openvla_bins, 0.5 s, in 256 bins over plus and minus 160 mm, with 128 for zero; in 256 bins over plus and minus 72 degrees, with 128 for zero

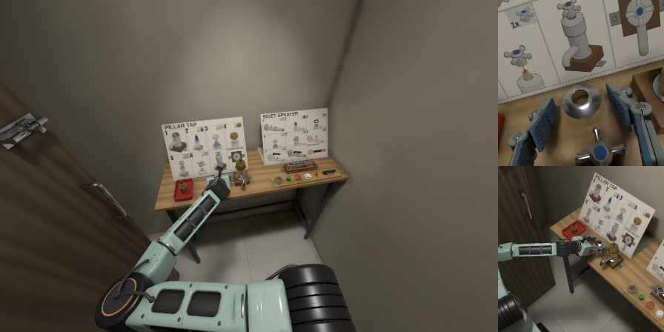R -161 61 878, -18 -10 98, 98 -14 16, 74. Base. Camera 672, 0 -75 -67

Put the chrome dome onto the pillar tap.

127 132 137 128 128 128 138 128 128 128
